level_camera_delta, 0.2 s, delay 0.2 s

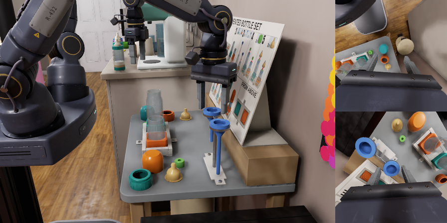R 112 264 715, 0 100 -1, -78 0 63, 59. L -124 201 1115, 0 100 0, 34 0 94, 75. Base. Camera 432, -1 36 93, 100 3 0

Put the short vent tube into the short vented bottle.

R500504500500500500493 L500500500 B500500500
